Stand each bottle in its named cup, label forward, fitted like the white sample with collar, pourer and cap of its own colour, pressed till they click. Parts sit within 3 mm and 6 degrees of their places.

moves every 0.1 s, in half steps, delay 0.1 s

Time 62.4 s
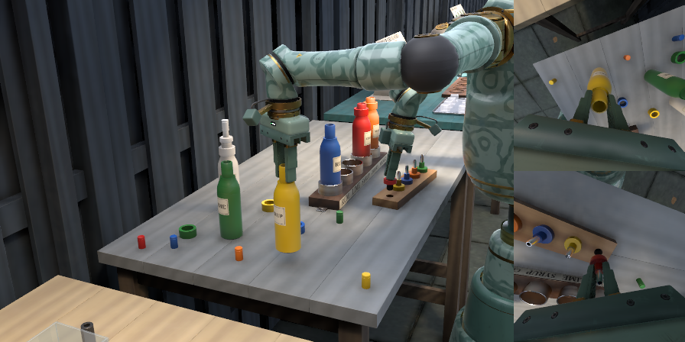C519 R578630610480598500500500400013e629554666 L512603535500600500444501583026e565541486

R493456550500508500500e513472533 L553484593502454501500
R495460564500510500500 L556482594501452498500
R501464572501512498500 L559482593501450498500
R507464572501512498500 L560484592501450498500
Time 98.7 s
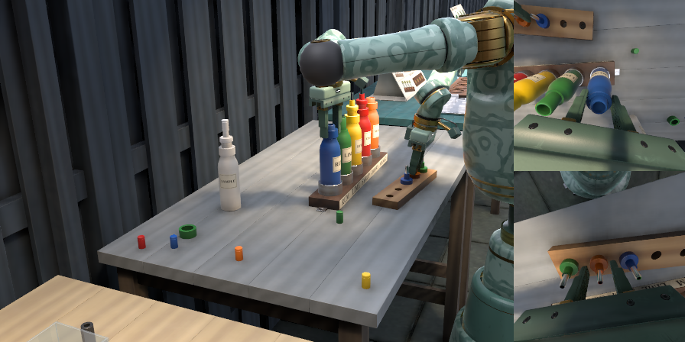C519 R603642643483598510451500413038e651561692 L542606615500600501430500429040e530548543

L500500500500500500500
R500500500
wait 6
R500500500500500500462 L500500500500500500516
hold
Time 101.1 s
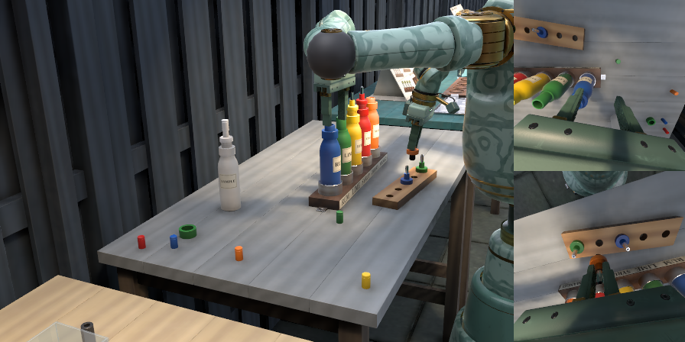C519 R601622647484598510449500414014e654546696 L544596596500600501437501423056e536543521

R480444546500508500500e520470514 L507548399500486500500
R480444546500506500500 L507546399500486500500
R480444546500506500500 L507546399497486501500
R479444548500508500500 L507546399497486501500
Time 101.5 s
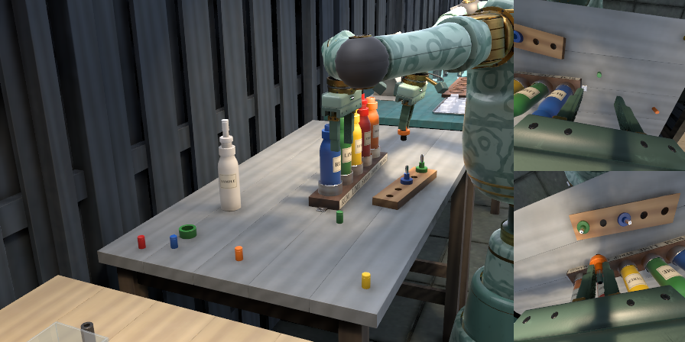C519 R597612656484598510445500417014e657541698 L545605577500600501444501417056e545542505

R479444548502508501500 L507546399500488500500
R480444546502506501500 L507546399500488500500e586482428
R480444546500506500500 L507546399500486500500e588486438
R480444546500508500500 L506546401500486500500e584486450
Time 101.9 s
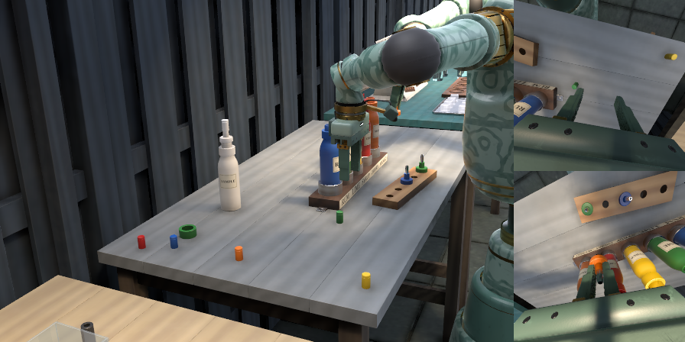C519 R593600666484598511440500420014e660534700 L547615556500600501452500412056e562539488

R479444548500508500500 L507546399498486499500e583490458
R478446549503508499500 L507544399498486499500e583494463
R478452549503508499500 L507544399499486502500
R476464553500508500500 L507546399499486502500
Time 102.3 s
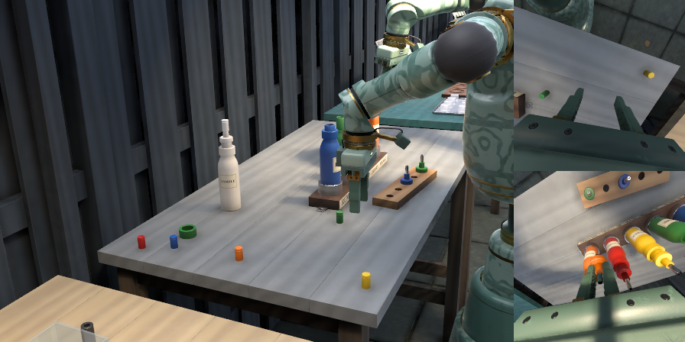C519 R589589676485598512436500423014e662527700 L548625535500600501461501408056e580537478

R474480558500508500500 L507546399500486500500e561502485
R475494555502508501500 L505546407500486500500e553510488
R480502546502508501500 L505546418500488500500e535508493
R486506533 L503542439499492502500e504498500
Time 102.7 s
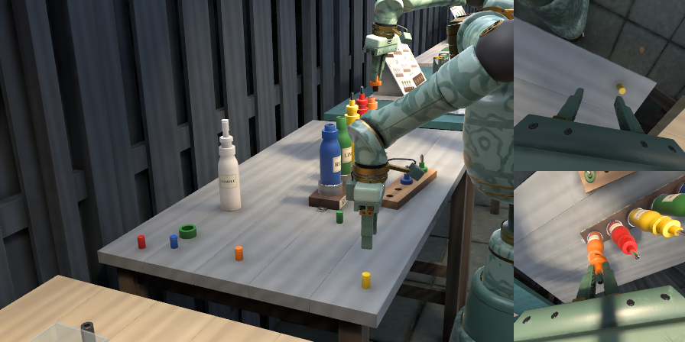C519 R584584687486598513432500427014e660525699 L550635514500600501471501404056e593537475

R490506520 L503534466e488496503
R495504511502502501500 L502520487498498499500e488504503
Le496502500
L500500500
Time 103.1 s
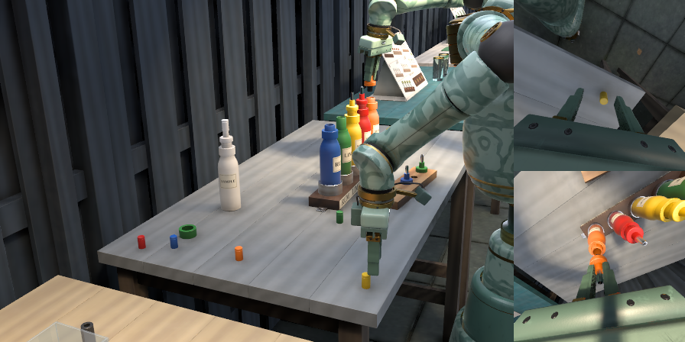C519 R581585692486598514430500429014e659526698 L551642506500600500474500403056e593537475

hold
L500500500500500500485
R503506499 L491500496
R505516498 L477502489
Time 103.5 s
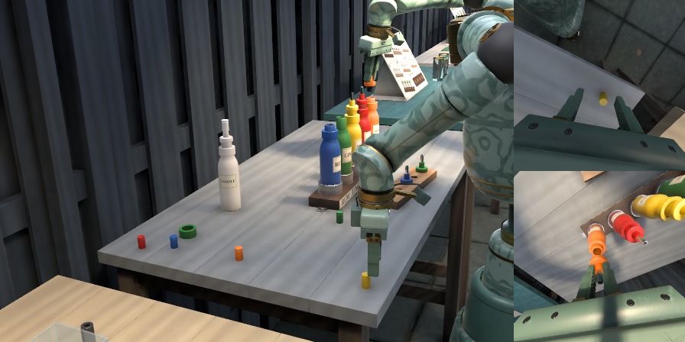C519 R581585692486598514429500429014e659526698 L551642506500600500475500403048e593537475

R505522498 L475508488
R503522499 L486516493
R501520498 L497526496
R501522498 L501530498e493522501
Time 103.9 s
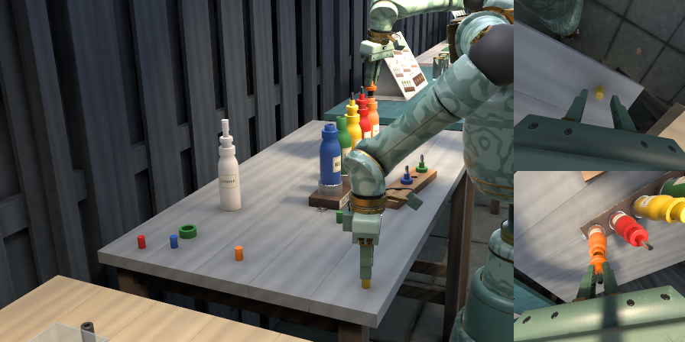C519 R582589692486598514429500429014e660528699 L547644504500600500475500403041e589538475

R501522498 L502528501
R500522500 L502520501
R500520500 L500510500
R502520501 L500504500
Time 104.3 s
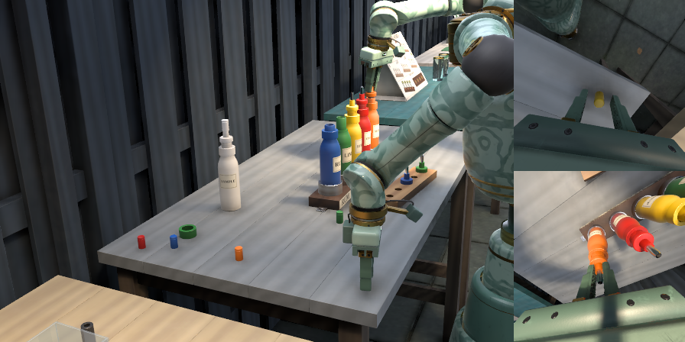C519 R582594692487598514429500429014e659531699 L547650504500600500475500403041e587542476

R503522499498500499500
hold
R500514500
R501506498
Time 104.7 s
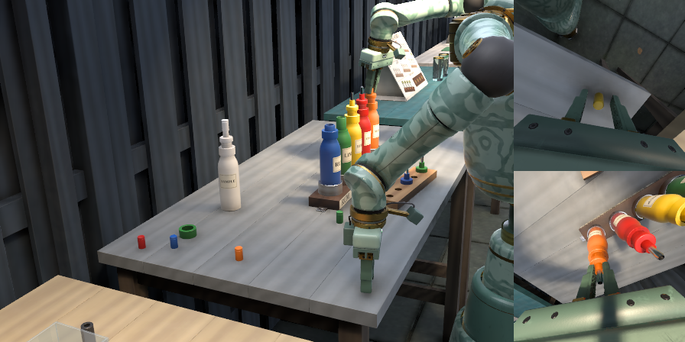C519 R582594692486598514429500429013e659531699 L547650503500600500475500403041e587542476

R503502499
R503500499 L500498500
hold
hold
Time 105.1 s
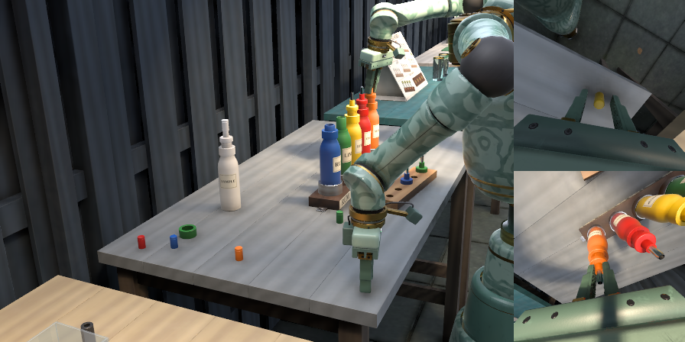C519 R582594692486598514429500429013e659531699 L547650504500600500475500403041e587542476

R501500498498500499524 L500500500500500500460
L500500500500500500460
L500500500500500500470
R500500500500500500500
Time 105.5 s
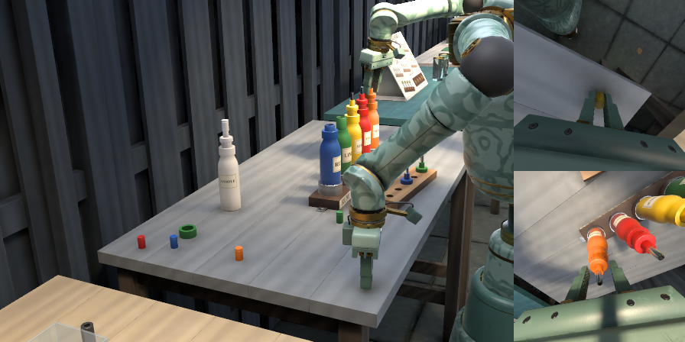C519 R582594692486598513430500429037e659531699 L547650504500600500475500403015e587542476

hold
R502498501 L502492501
R502492501 L500482500
R502486501 L497466505
R500480500 L493450514500502500500
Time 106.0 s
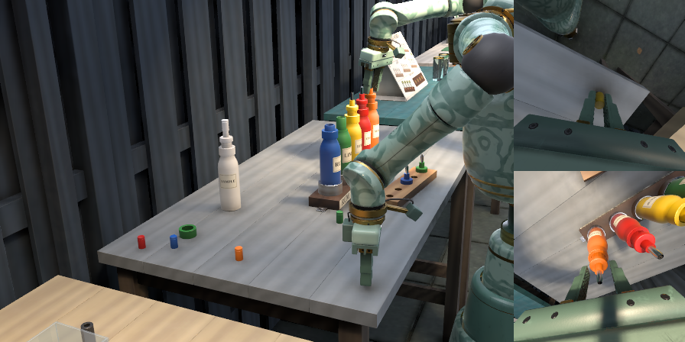C519 R582593692486598513430500429037e659531699 L546648504500600500475500403015e588541476

R500472500 L482444538500506500500e497478501
R500462500 L470450566500512500500e474492507
R503456499 L464454587500514500500e450498516
R505456498 L468456598500516500500e442496518
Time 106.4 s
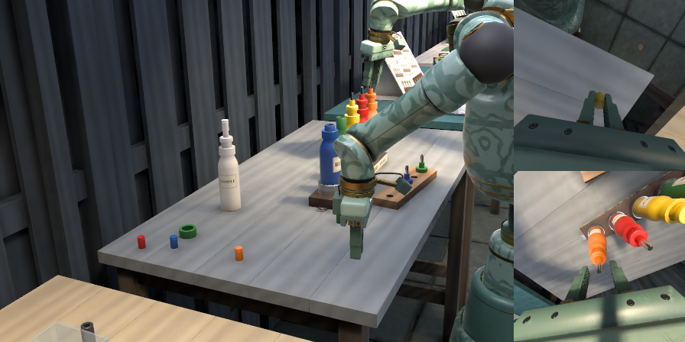C519 R582587692486598513429500429037e660528699 L542637513500600500469500405015e586537476

R512462495498498499500 L478456600500516500500e439502524
R523474489499496497500 L487456600500514500500e440506527
R534488485499494497500 L493456601502514501500e440508531
R542502483497494496500 L499456602502516501500e438508536
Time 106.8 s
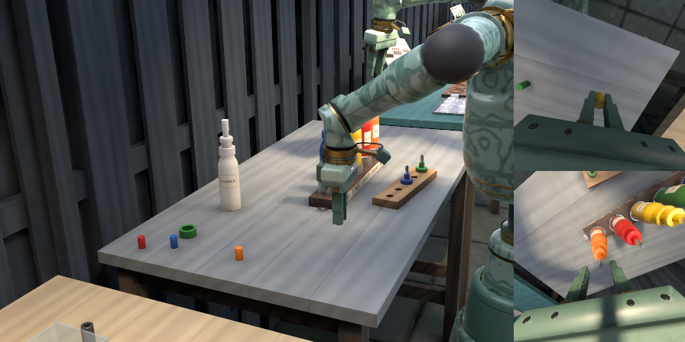C519 R585580690487598513431500428037e662523699 L537628534500600500459500409015e574537481

R545518480495494496500 L507456604501516498500e437514538
R545532480495494496500 L512454604501516498500
R544544479495494496500 L515456601500514500500
R541548480495494496500 L521456599500514500500
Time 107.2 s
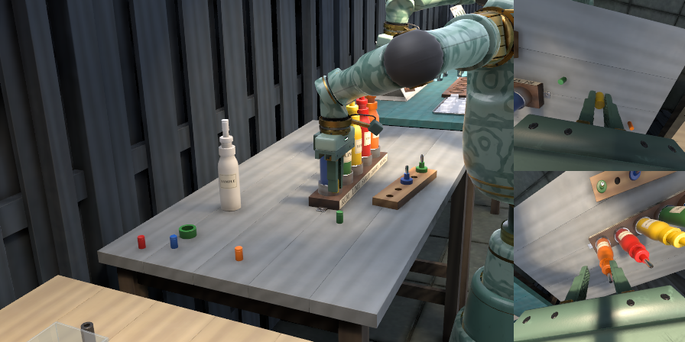C519 R594585686489599510434500425037e668524702 L538618556500600500449500414015e560540489

R541550480495494496500e520534514 L524456601500516500500
R541548480497494496500 L525456599500516500500
R542548483497494496500 L527456600501516498500
R540548482497494496500 L530456599503514499500
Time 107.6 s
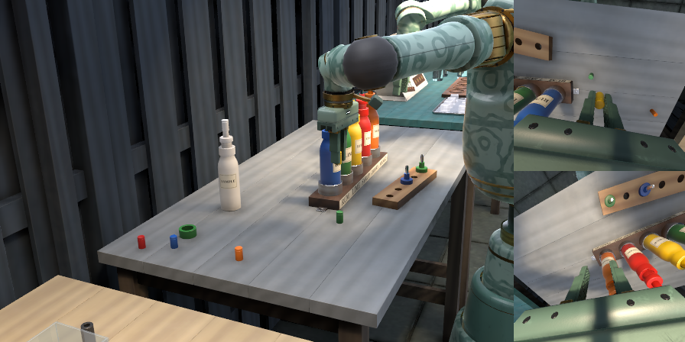C519 R603595682491599507438500422037e673530705 L543609577500600500440500420015e546543503

R541550480495494496500 L530456597502514501500
R541548480497494496500 L530456597500516500500
R540548482497494496500 L532456598500516500500e460486614
R540548482497494496500 L532454598501514498500
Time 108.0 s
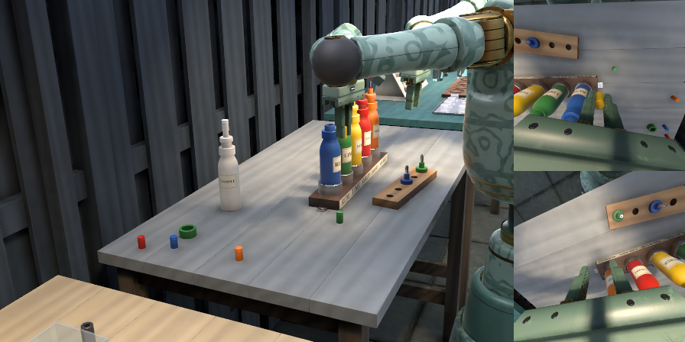C519 R611606678493600505441500419037e677536707 L549600598500600500431500427015e535544524

R540548482497494496500 L531454595501514498500
R541548480497494496500 L531456595501516498500
R541548480495494496500 L530456597502516501500
R541548480495494496500 L530456599502514501500
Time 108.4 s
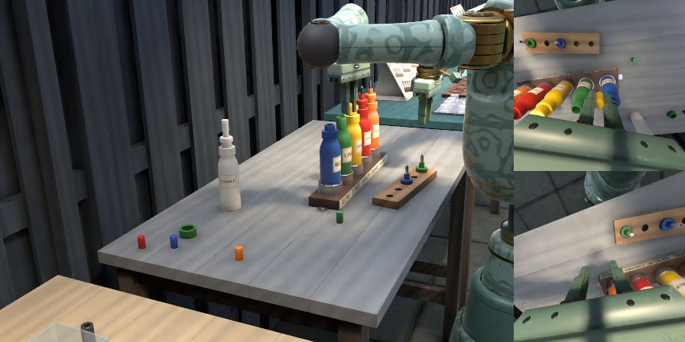C519 R620618674496600502445500416037e682543708 L556590621500600500423500436015e530538554

R540544482497494496500 L528456598502514501500
R537542484499496497500 L525456599503516499500
R529534485499496497500 L522464595503516499500
R524528487499496497500 L519480589502514501500
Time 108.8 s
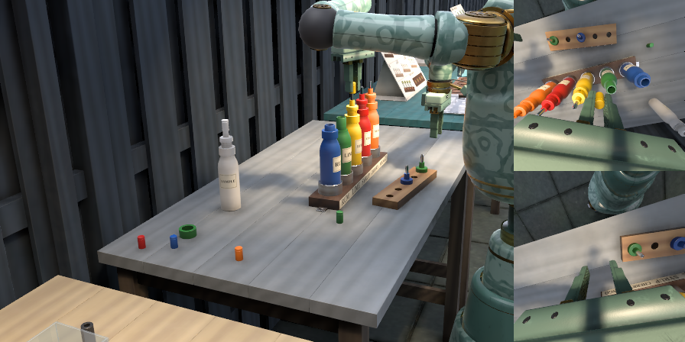C519 R627626671499600501448500415037e684547709 L560582639500600500417500444015e532533570

R517520493 L511498568502510501500e524508565
R512512495498498499500 L505514540502506501500e513524537
R504506495 L500518518e505518513
R502502496 Le501506503
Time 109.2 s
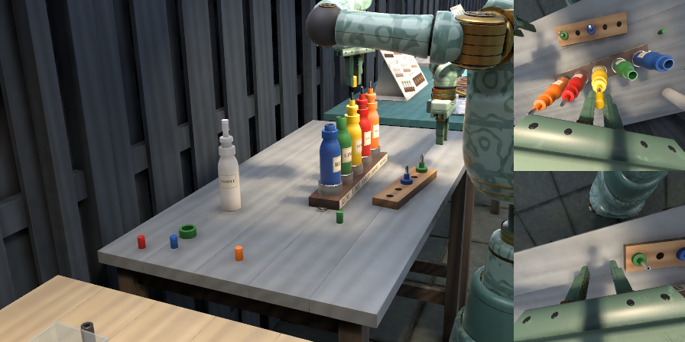C519 R631630669500600500450500413037e685550709 L562582652500600500414500449015e537534585

hold
hold
hold
R500498500
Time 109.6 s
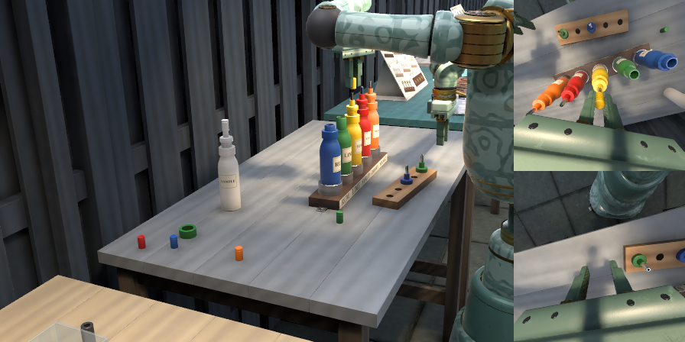C519 R631630669500600500450500413037e685550709 L562583652500600501414500449015e537535584

hold
L499500497
L499500497
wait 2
L500502500
L499506502
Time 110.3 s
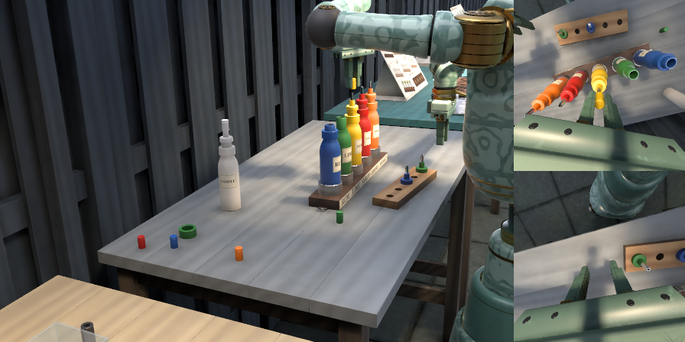C519 R631630669500600500450500413037e685550709 L562583652500600501414500449015e537535584

L499512502
L500516500
L501518498
L501520498
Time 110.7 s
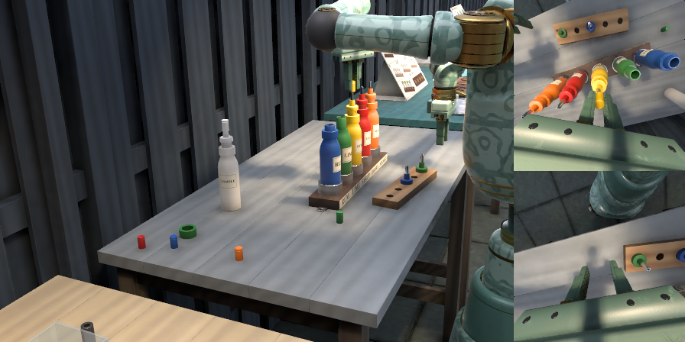C519 R631630669500600500450500413037e685550709 L562585652500600500414500449015e537536584

L501522498
L500522500
L500524500
L500522500
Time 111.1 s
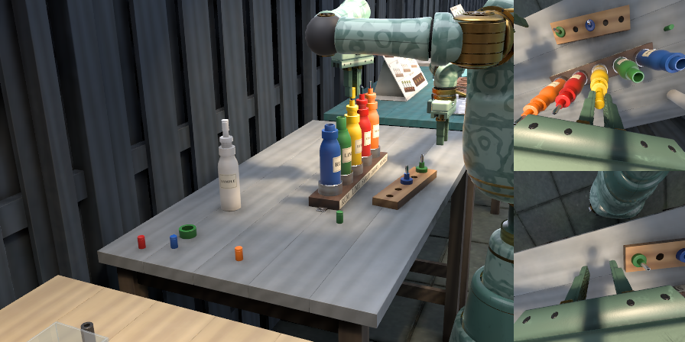C519 R631630669500600500450500413037e685550709 L562590652500600500414500449015e537539584

L501518498
L499516497
L499510497
L500504500
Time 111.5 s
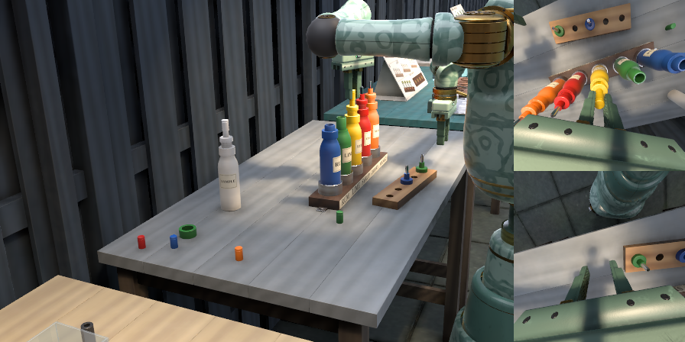C519 R631630669500600500450500413037e685550709 L562591652499600501414500449015e537540584

L501502498
hold
hold
hold
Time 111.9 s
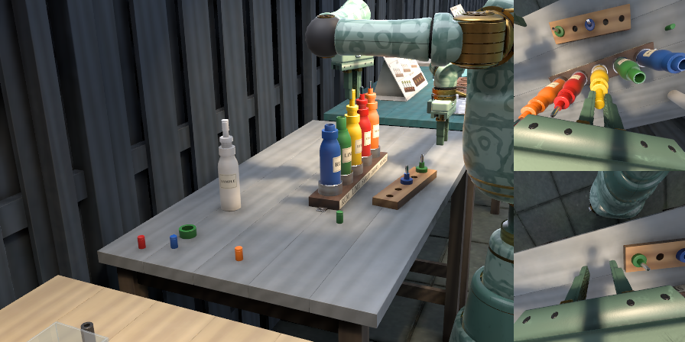C519 R631630669500600500450500413037e685550709 L562591652500600501414500449015e537540584

L500500500
hold
hold
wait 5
L500500500500500500540
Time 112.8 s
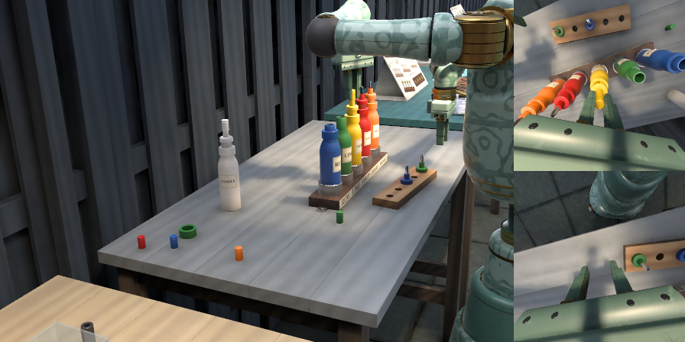C519 R631630669500600500450500413037e685550709 L562591652500600500414500449015e537539584

L500500500500500500540
L501498498500500500528
L501498498
L501496498
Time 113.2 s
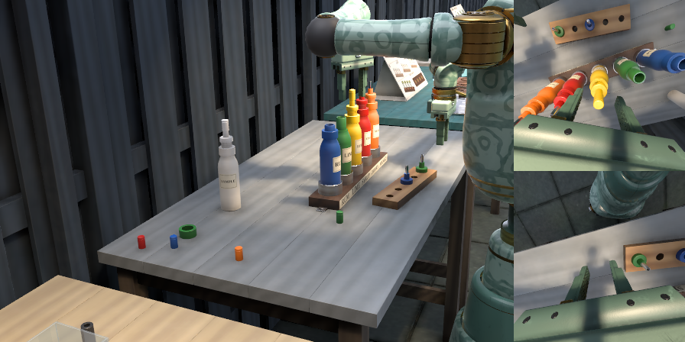C519 R631630669500600500450500413037e685550709 L562591652500600500414500449058e537539584

R501498498 L501490498
R504496497 L503480490
R506492496 L501472470500496500500
R509490495 L493470450500494500500
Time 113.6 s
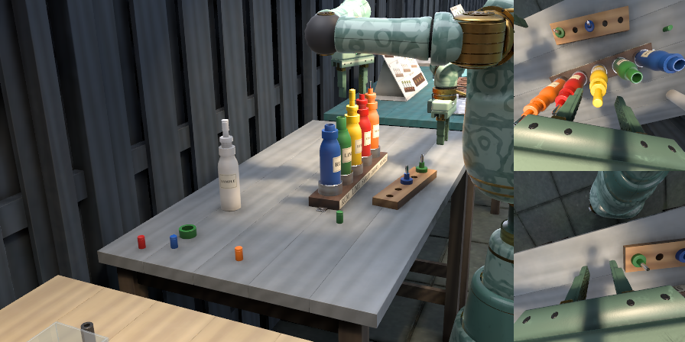C519 R631630669500600500450500413037e686549709 L562588651500600500414500449058e537538584

R510486494 L463480435500492500500
R512484493 L434498430500490500500
R512486493 L413518437498488499500
R510488494 L405534449498488499500
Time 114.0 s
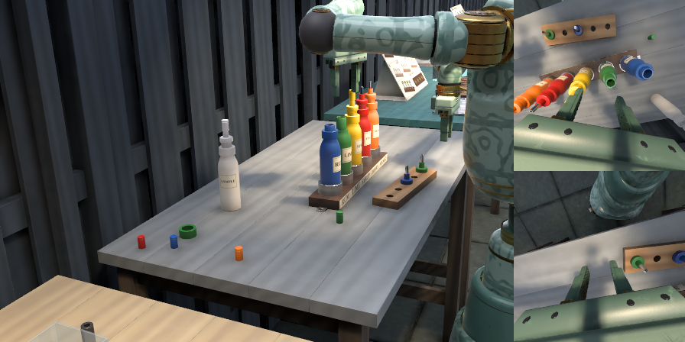C519 R633627668499600500450500413037e687548709 L553585638500600501417500444058e532535571

R508492497 L403542457500488500500
R505494498 L407548459500488500500
L418562462500490500500
L428578465499492502500
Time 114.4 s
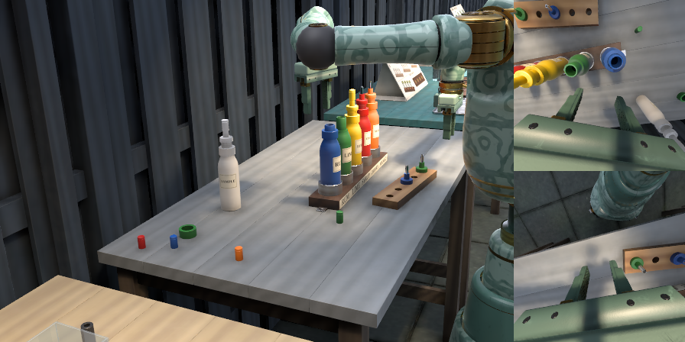C519 R635625667499600500450500413037e688547709 L533595629501600501423501437058e530542557

R500500500 L437586465499492502500
L442590463499492502500
L449590458502492501500
L457590452502492501500
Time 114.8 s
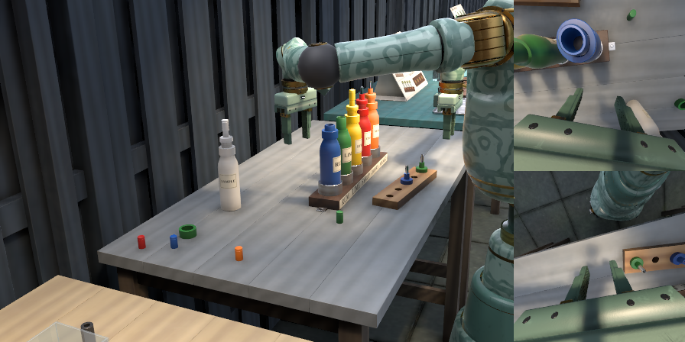C519 R634625667500600500450500413037e688547709 L520613621501600500426500433058e530550550

L468588456
L483582467501496503500
L492562480
L498538490500498500500
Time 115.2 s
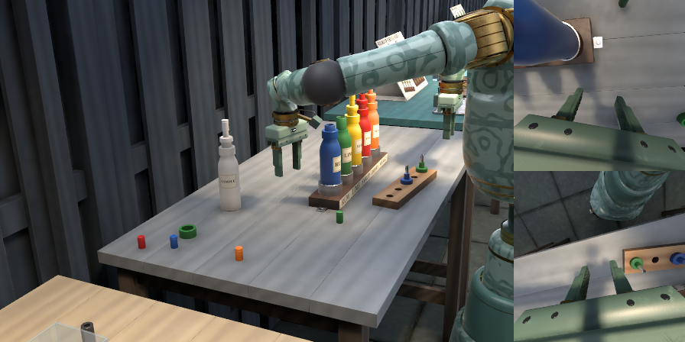C519 R634625667500600500450500413037e688547709 L514631613500600500429500430058e532558545

L501516498
hold
L502500501
hold
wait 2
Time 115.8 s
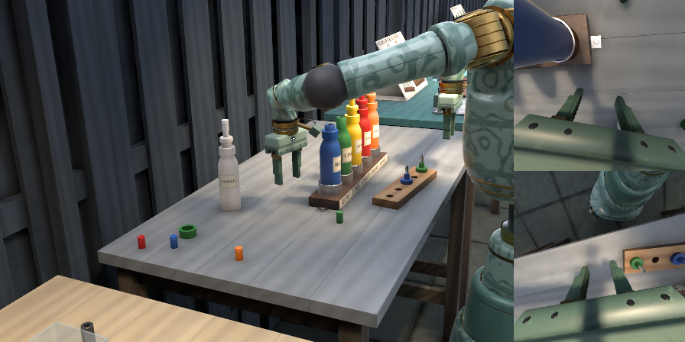C519 R634625667500600500450500413037e688547709 L514635612500600500429500429058e532560545

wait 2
L502498501 B500501500
B500506500
B501516500
B502527500
B502536501
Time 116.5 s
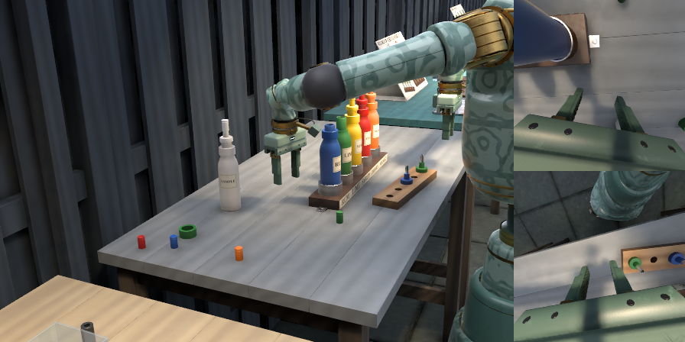C519 R633625666499600500450499414037e686547707 L513634611500600500429500429058e530560543

B502543501
B502549501
L501500498 B502553501
B503554501
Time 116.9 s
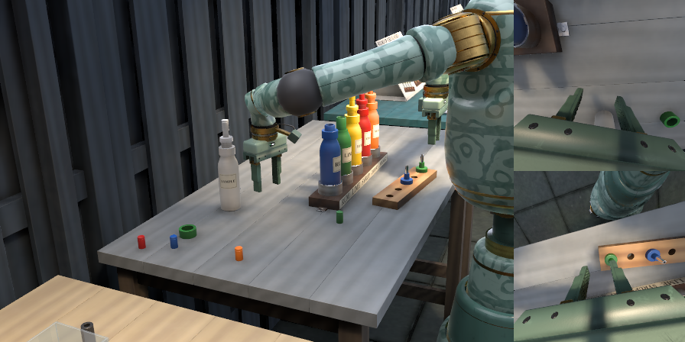C519 R619625655500600500450500413037e672547697 L498634599500600500429500429058e516560532

B503553500
B502549500
B502542501
B502534501
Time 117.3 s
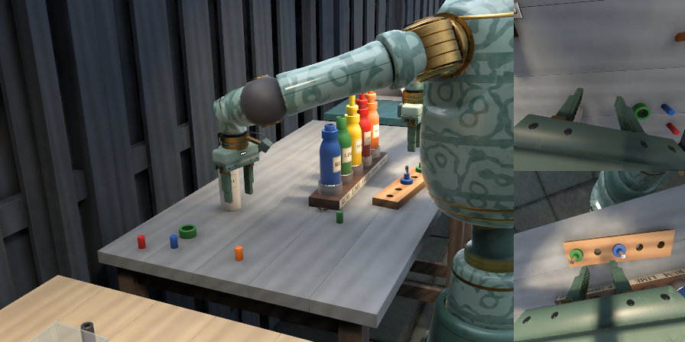C519 R601625640500600500450500413037e655547683 L481635585500600500429501429058e499560518

B501525500
B501514500
hold
hold
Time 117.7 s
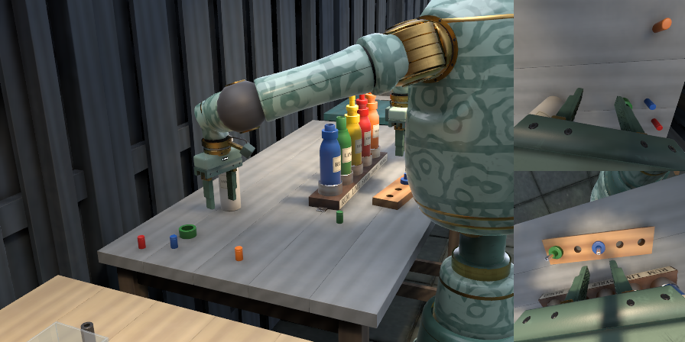C519 R592625633500600500450500413037e646547676 L472635578501600500429501429058e491560511

hold
hold
hold
L490502497500500500510
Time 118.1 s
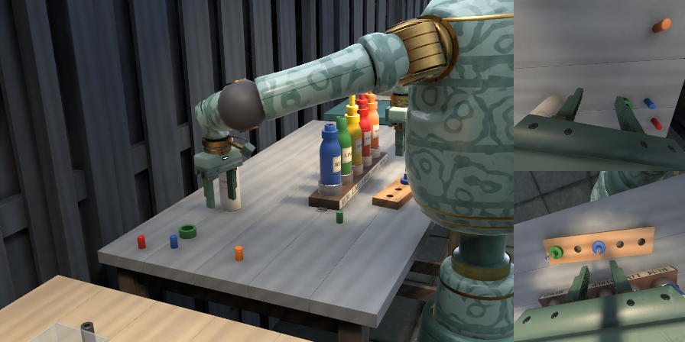C519 R592625634500600500450500413037e646547676 L472635578500600500429500429058e491560510

L478504494
L455510487
L435518484
L421526479
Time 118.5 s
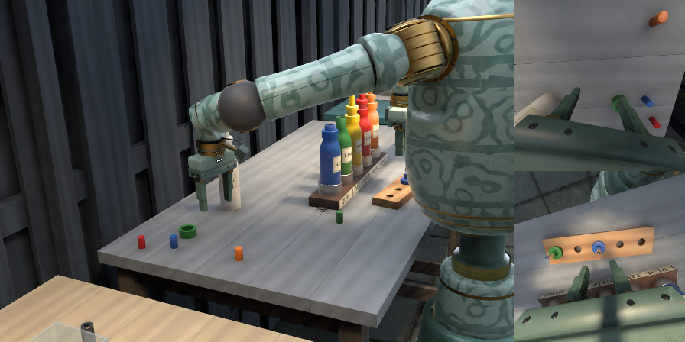C519 R593625634500600500450500413037e646547676 L468636577500600500430500429068e491561511

L421530479
L443530485
L470528492
L488516497
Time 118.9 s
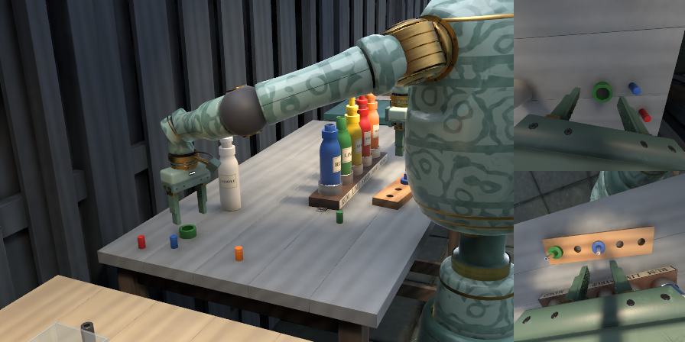C519 R592625634500600500450500413037e646547676 L453642573501600500430501429068e492564516

hold
hold
hold
R514510489 L503508499
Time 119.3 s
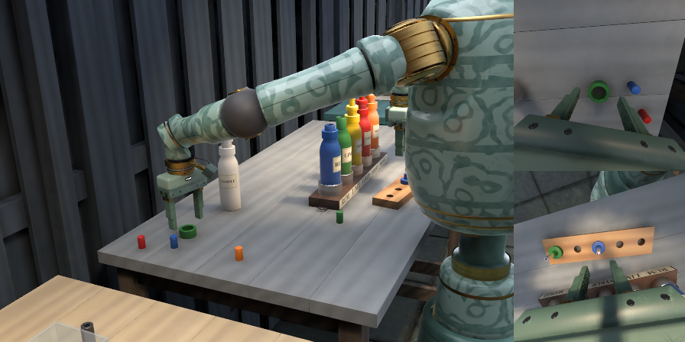C519 R593625634500600500450500413037e646547676 L451644572500600500429500429068e492565517

R525524481 L504518500
R519534485 L504524500
R507542495 L502526501
R501552498 L500522500
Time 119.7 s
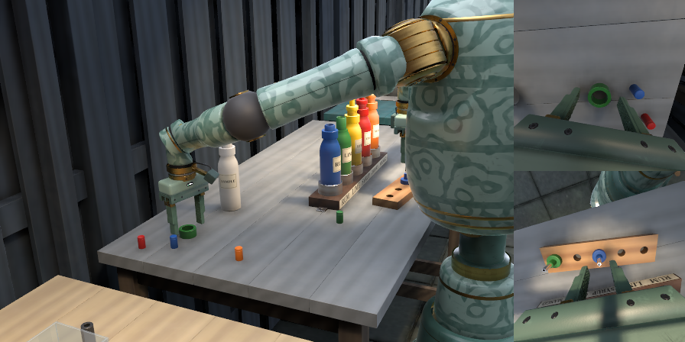C519 R596631631500600500450500413037e647550676 L452648572500600500429500429068e492567518

R501558498 L500516500
R501548498
R500532500500500500500
R500516500
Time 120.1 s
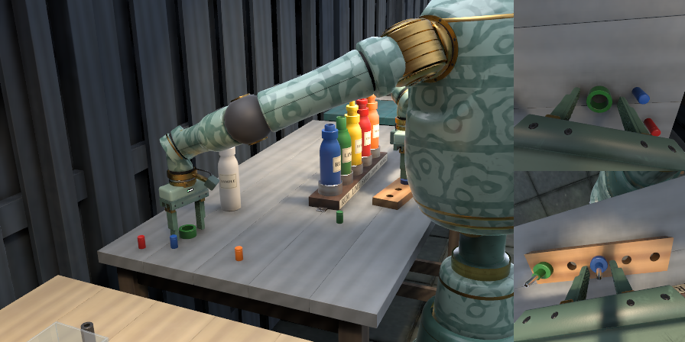C519 R596642631500600500450500413037e645556675 L452651572500600500429500429068e493569519

hold
hold
hold
R502498501500500500463 L501500498500500500460
L501500498500500500460
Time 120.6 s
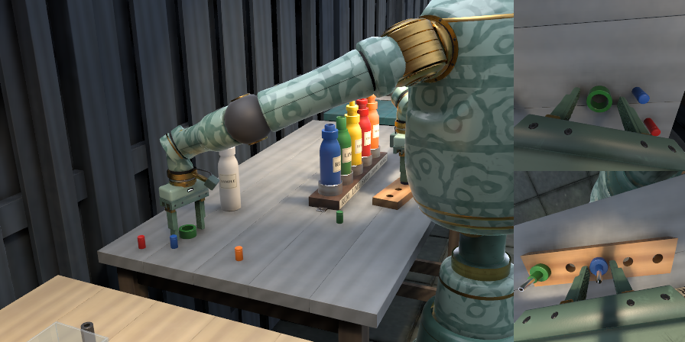C519 R596643631500600500450500413037e645558674 L452651572500600500429500429068e493569519

L500500500500500500460
L500498500500500500490
R501498498 L502494501500500500490
R501494498 L502484501500500500490
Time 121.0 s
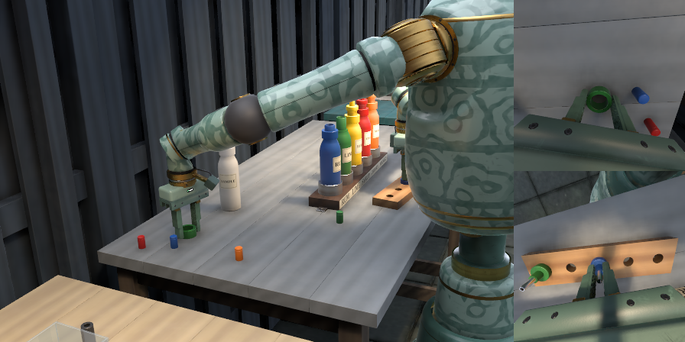C519 R596643631500600500450500413014e645558674 L452651572500600500429500429041e493569519

R500488500 L505468503
R500482500 L511448505
R501474498 L531438515500502500500
R501466498 L556438532500504500500
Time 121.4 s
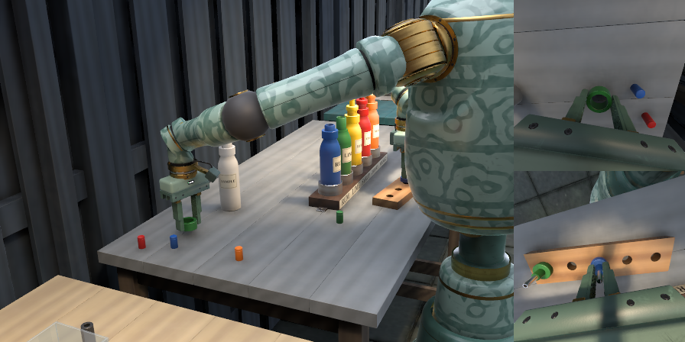C519 R596641631500600500450500413014e645556675 L453645573500600500429500429041e492566517

R503460504 L575442543498506499500
R506454510500504500500 L583444549499506497500
R509450518500506500500 L585446550501508498500e493474514
R513448524500508500500 L585446548501508498500
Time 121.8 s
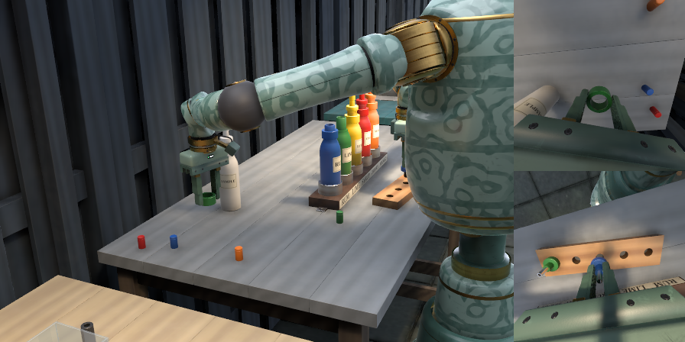C519 R596633632500600500449500414014e647551676 L466632581500600500427500432041e491561515

R515448529501510498500 L585446550499506497500
R517450533501512498500 L586446551498506499500
R516450535500512500500 L586446551498506499500
R517450533500512500500 L586446551501506498500
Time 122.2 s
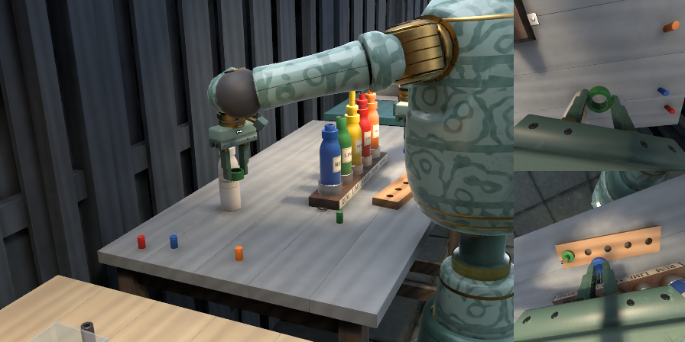C519 R599622638500600500443500418014e655544677 L484621592500600500424500435041e490556520

R517450533500512500500 L585446550501506498500
R517450533501512498500 L585446548500506500500
R517450533501512498500 L584446547498506499500
R517450533501512498500 L585446550498508499500
